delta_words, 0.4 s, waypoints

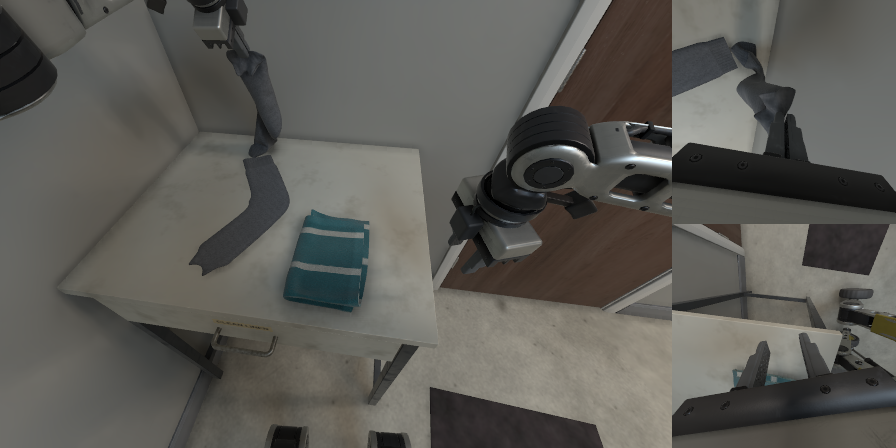R 202 350 246, 2 99 13, 17 13 -98, 40. L -192 175 631, 9 79 61, 9 -62 78, 2. Base. Head 3 49. Camera 587, 0 75 66, 100 0 0

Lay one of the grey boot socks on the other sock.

R right 0 L right 45 down 81 near 131 tipnear 22 cw 10 tipleft 8 close 1 B500500500
